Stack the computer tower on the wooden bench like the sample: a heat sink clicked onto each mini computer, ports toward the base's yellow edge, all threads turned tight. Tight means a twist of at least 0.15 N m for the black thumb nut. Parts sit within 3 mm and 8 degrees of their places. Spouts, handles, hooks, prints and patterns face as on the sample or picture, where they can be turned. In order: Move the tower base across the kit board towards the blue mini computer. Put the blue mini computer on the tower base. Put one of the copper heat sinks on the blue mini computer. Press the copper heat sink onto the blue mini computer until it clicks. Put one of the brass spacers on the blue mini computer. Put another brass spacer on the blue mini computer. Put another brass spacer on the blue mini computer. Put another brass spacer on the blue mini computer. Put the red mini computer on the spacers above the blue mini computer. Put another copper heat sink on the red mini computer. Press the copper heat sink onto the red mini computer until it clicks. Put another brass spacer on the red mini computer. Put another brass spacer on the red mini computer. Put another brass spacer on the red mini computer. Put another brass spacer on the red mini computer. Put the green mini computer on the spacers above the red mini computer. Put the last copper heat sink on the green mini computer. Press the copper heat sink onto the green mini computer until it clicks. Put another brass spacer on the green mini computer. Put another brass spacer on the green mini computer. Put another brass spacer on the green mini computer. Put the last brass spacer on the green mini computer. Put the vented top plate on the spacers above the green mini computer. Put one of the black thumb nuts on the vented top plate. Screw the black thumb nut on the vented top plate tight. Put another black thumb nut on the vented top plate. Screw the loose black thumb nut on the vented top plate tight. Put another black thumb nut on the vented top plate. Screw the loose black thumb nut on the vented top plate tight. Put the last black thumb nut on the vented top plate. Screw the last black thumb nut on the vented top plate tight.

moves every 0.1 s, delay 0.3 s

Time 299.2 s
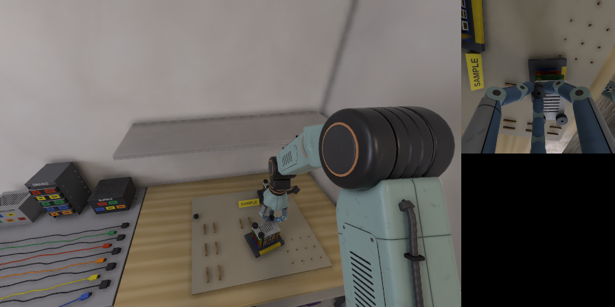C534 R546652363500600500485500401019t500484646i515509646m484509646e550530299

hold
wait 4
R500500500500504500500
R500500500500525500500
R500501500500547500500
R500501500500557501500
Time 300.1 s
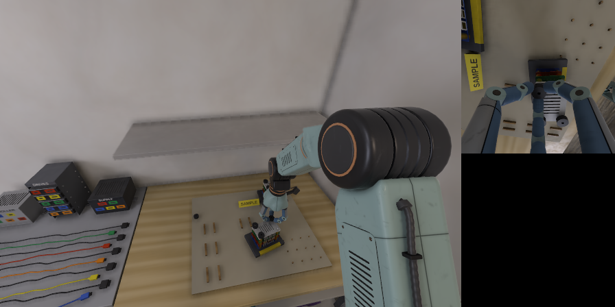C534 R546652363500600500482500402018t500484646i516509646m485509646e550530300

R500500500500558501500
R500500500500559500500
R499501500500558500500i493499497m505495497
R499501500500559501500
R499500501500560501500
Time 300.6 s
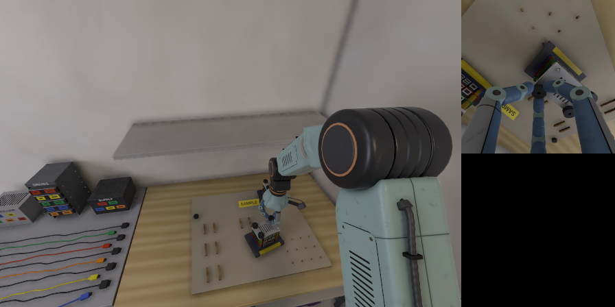C534 R547652363500600500407500464019t500484646i516508646m485510646e550530300

R500500501500559501500
R500501501500558501500
R500501501500559500500
R500500501500559500500
R500500502500560501500
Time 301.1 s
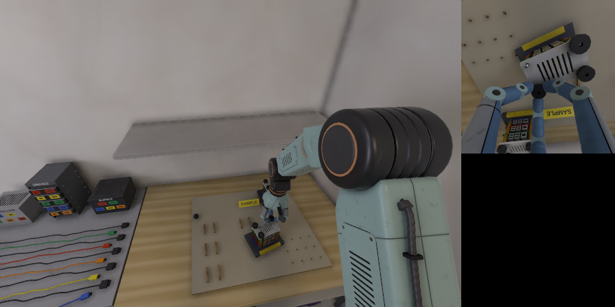C534 R547652363500600501426500568018t500483646i516508646m485509646e550530300

R500501502500559501500
R500501502500558501500
R500500501500560501500
R501500501500559500500
R501501501500559500500
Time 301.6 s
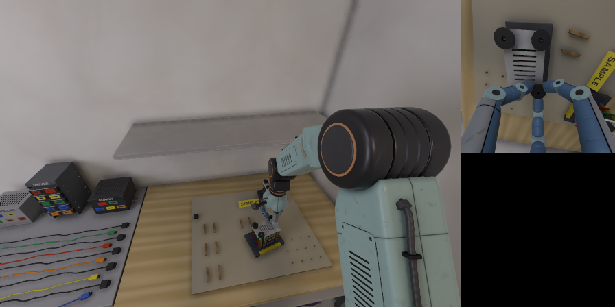C534 R546652363500600500529500596018t500483646i516508645m485508646e550530300

R501501501501559500500i494500499
R501501501501559500500
R501501501500559501500
R501501501500560501500
R501501501500560500500
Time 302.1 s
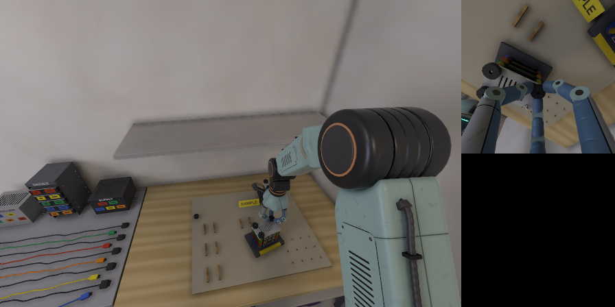C534 R546652363500600501599500515018t500483646i515508646m484508646e550530300

R501501500500560500500
R501501500500559501500
R501501500500554501500
R500501500500534500500
hold
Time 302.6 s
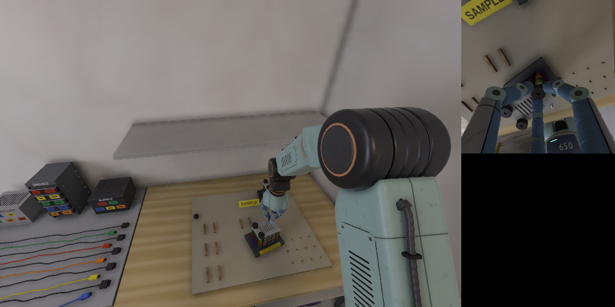C534 R546653363500600501556501417018t500483646i515509646m484508646e550530300

Ri495498498m507497497
R500501500500500500500
hold
Rt500504499i496498498m505497498
R500500500t500501500i499499500m502499500
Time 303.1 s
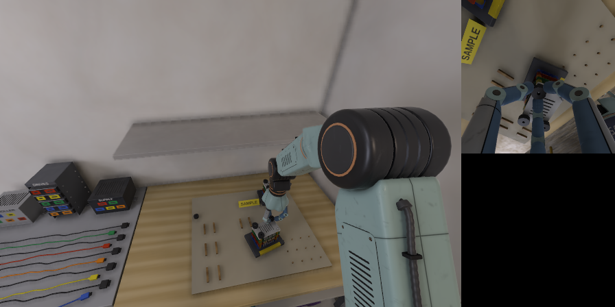C534 R546653363500600501528501404018t500484646i515509646m484509646e550530300

R500499500499495500500t500499500i501501500m499500500
R500499499499474500500t500497500i503502500m497501500
R500498500500453500500
R500497500501443500500
R500497500501441499500t500498500m500501500
R501498500500441499500
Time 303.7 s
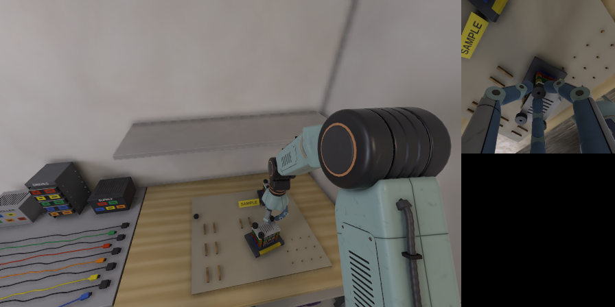C534 R546652363500600500553500415023t500481646i517510646m482509646e550530299

R500499500500440499500t500498500
R500500500500441500500i501500500
R500500500500442500500
R500500500500441499500
R500500500500442499500
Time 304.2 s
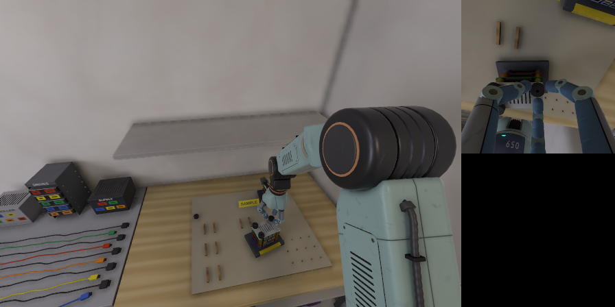C534 R546651363500600501599500510026t500479646i518511646m481511646e550529299

R500500500500442499500
R500500500500441500500
R500500500500440500500
R500500500500440499500
R500500500500442499500
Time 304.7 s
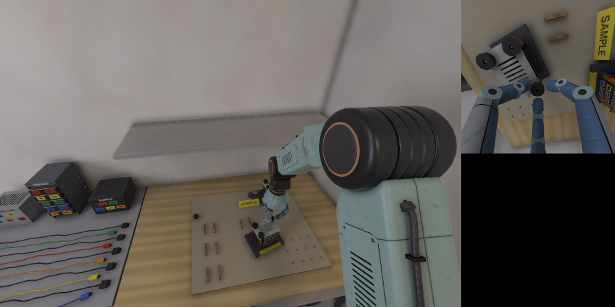C534 R546651363500600501535499594027t500478646i519511646m481511646e550529299

R500500500500442499500
R500500500500441499500
R500500500500441499500
R500500500500440499500
R500500500500441499500
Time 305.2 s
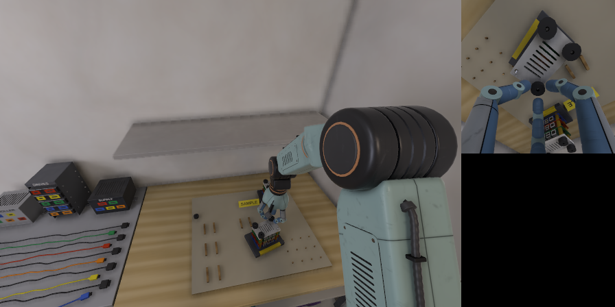C534 R546651363500600501431500572027t500478646i519511646m481511646e550529299

R500500500500442500500
R500500500500441500500
R500501500500440499500
R500502500500441499500
R500503500500440499500
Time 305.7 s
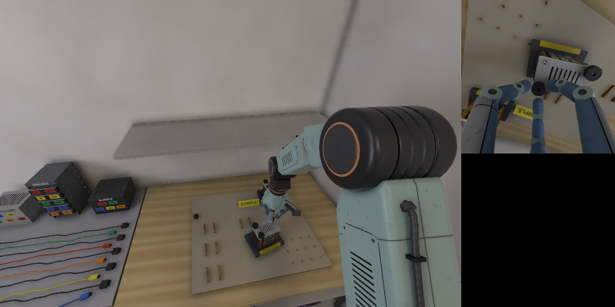C534 R546651363500600501402500480027t500478646i519511646m481511646e550529299

R500503500500444499500
R500502500500467500500
R500501500500488500500
hold
hold
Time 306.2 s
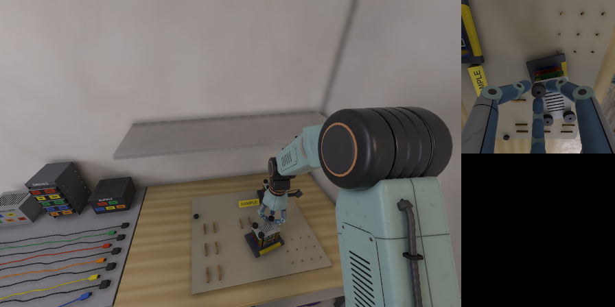C534 R546652363500600500481500402027t500478646i519511646m481511646e550530300

R500500500500526501500t500505500i496498500m503498500
R500499500500550501500
R501499500500557500500t500505500i496498500m504498500
R500500500500559500500t500505500i501500500m504498500
R500500500500559501500t500503500m499500500
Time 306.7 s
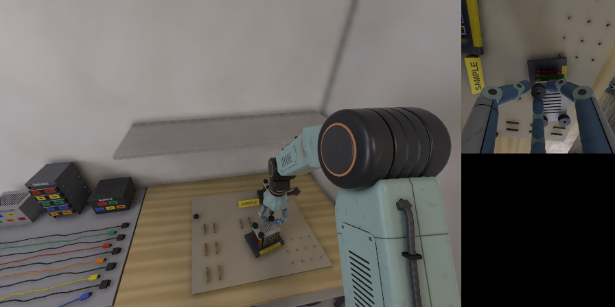C534 R546652363500600500469500405026t500480646i518511646m482510646e550530300

R500500500500559501500t500503498i494498498m503497498
R500501500500558500500t500505497i490496496m506495496
R499500500500560500500
R499500500500560501500
R500500501500558501500m505496498
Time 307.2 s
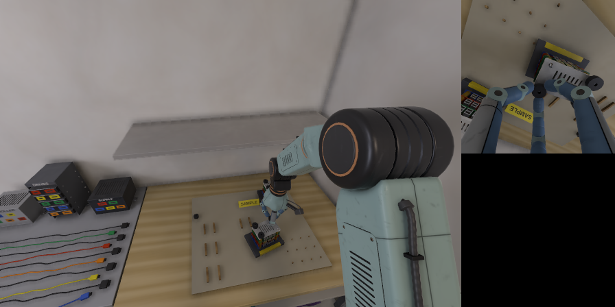C534 R547652363500600501400500496020t500484647i517509647m485510646e550530299

R500500501500560501500i492498497
R500500501500559501500m505497498
R500500501500558501500
R500500501500558501500
R500500501500560500500
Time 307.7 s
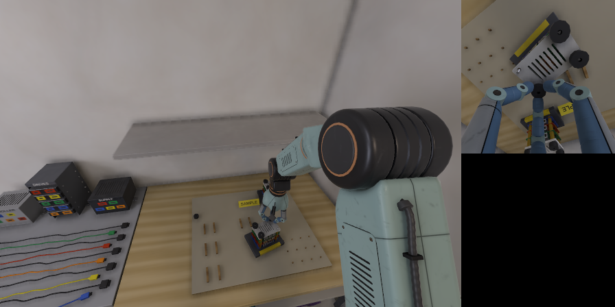C534 R546652362500600501444500583019t500483647i516508646m485509646e550530299

R501500501500560500500
R501500501500560501500
R501500501500559501500
R501500501500558500500
R501499501500558500500
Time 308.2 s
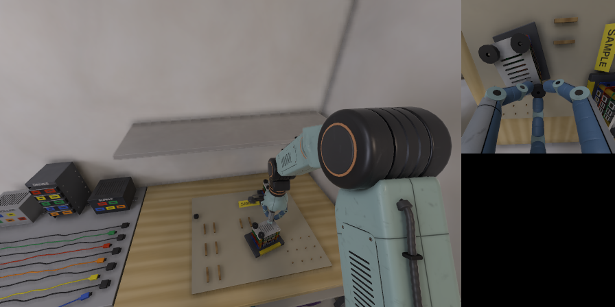C534 R546652362500600500560500580019t500483647i516508646m485509646e550530300

R501499501501559500500
R501500500501560500500
R501500500500560501500
R501500500500560501500
R501500500500558500500t500506497i494498497m507498497
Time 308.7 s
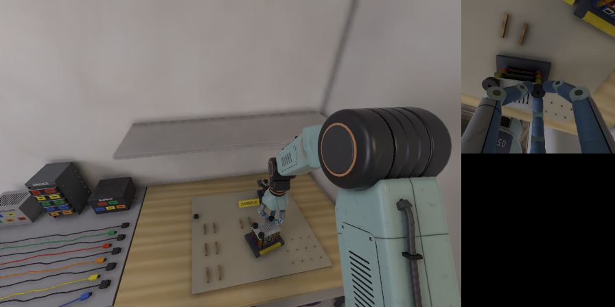C534 R546652363500600500598500482019t500483647i515508646m484508646e550530299

R500499500500555500500
R500499500500533500500
R501500500500512500500
R501500500500502500500
hold
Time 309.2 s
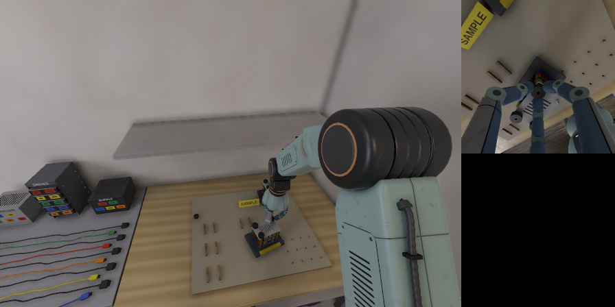C534 R546652363500600500532500405019t500484646i516509646m484509646e550530299

Rt500504498i495498498m505497498
R500499499t500501499i498499499m502499499
R500498499500496500500t500499500i501501500m499501500
R500497500500475500500t500497500i503502500m497502500
R501496500500452500500
R500497500500443499500i501501500
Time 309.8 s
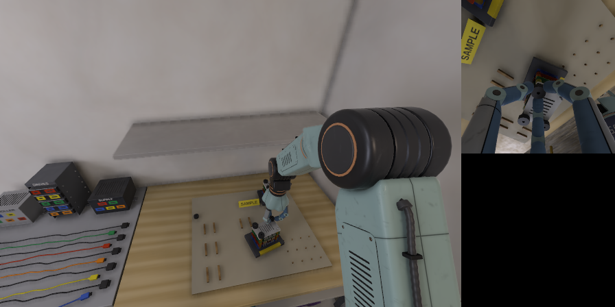C534 R546652363500600500529500404020t500483646i516509646m484509646e550530299

R500498500500441499500t500499500
R500499500500441500500t500498500
R500499500500441500500i501500500
R500500500500441500500
R500500500500442500500
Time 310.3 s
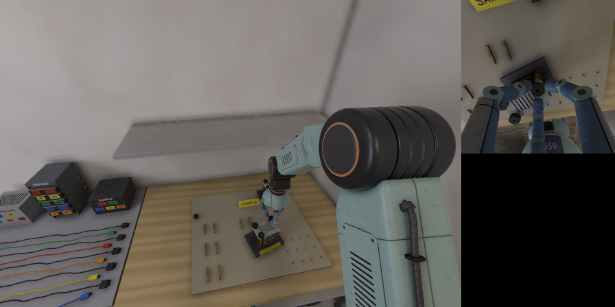C534 R547651363500600500594500465026t500480646i518511646m481511646e550529299

R500500500500441499500
R500500500500442499500
R500500500500440500500
R500500500500441500500
R500500500500441499500
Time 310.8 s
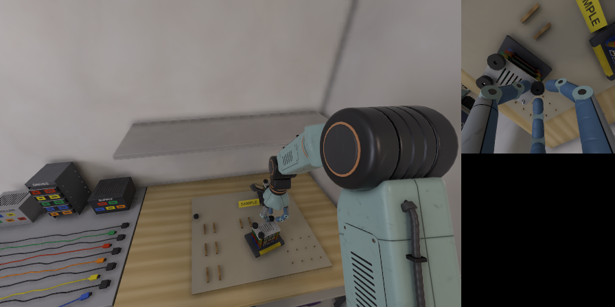C534 R547651363500600500580500561027t500478646i519511646m481511646e550529299

R500500500500442499500
R500500500500441500500
R500500500500441500500
R500500500500442499500
R500500500500440499500
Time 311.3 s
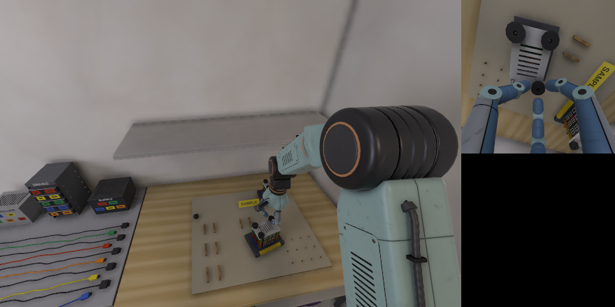C534 R547651363500600501468500595027t500478646i519511646m481511646e550529298

R500500500500440499500
R500500500500442499500
R500500500500441500500
R500500500500440500500
R500502500500441499500
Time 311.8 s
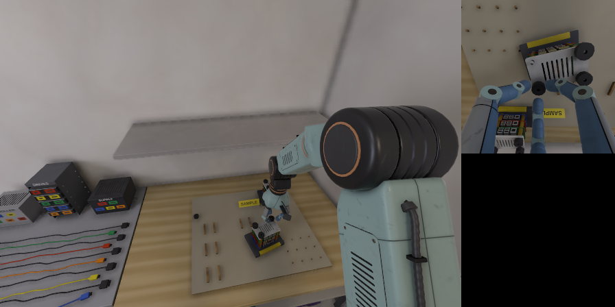C534 R547651363500600500403500523027t500478646i519511646m481511646e550529299

R500503500500442499500
R500503500500442500500
R500503500500445500500
R500502500501466500500
hold
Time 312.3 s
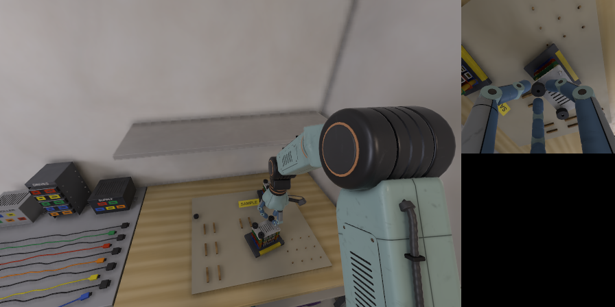C534 R547652362500600500446500416027t500478646i519511646m481511646e550529299

hold
hold
R500500500500525500500t500504500i496498500m504498500
R500500500499550500500
R500500500499559500500t500504500m504498500
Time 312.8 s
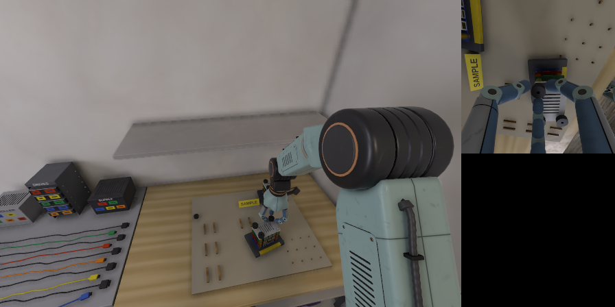C534 R546652363500600501484501401027t500478646i519511646m481511646e550529299

R500501500500559500500t500504500m501499500
R500501500500559501500t500502500i500501500m499499500
R500500500500560501500t500502499i495498498m504496498
R500500500500560500500t500504497i492496496m508495496
R500500500500558500500
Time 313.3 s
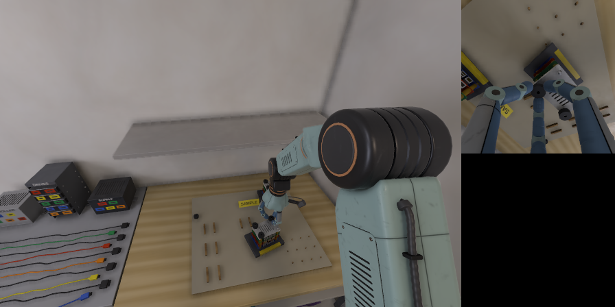C534 R546652363500600500412500453021t500483647i517509647m484510647e550530299

R500500501500559501500t500504498i493497497m506495497
R500500501500559501500
R501500500500559501500
R500500500500558500500
R500500500500559500500
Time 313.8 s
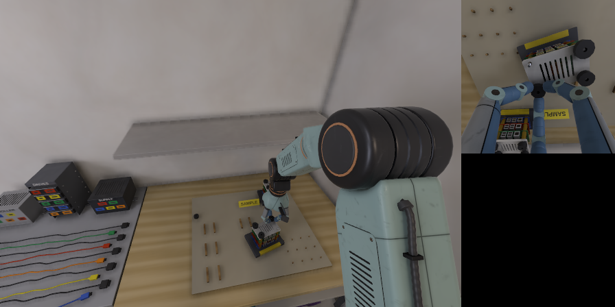C534 R546652363500600501420500560019t500483646i516508646m486510646e550530299

R501500500500560501500
R501500500500559501500
R500500500500559501500
R500500500500559501500
R500500500500560501500
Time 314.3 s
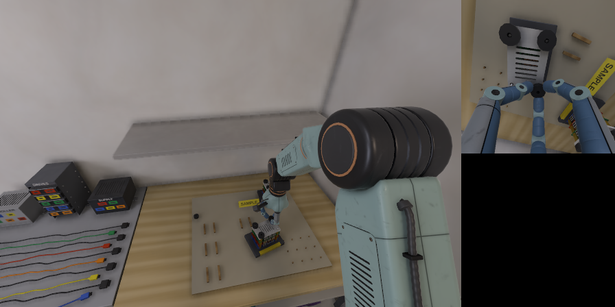C534 R547652362500600501519499598019t500483646i516508646m486509646e550530299

R500500500500559500500
R500500500500560500500
R500500500500559501500
R500500500500558501500
R500500500500558500500
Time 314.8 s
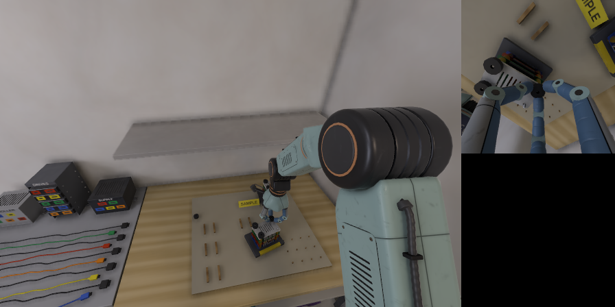C534 R546652362500600500597500525019t500483646i516508646m485509646e550530299

R500500500500560500500
R500499500500559501500
R500499500500556501500
R500500500500534500500
hold
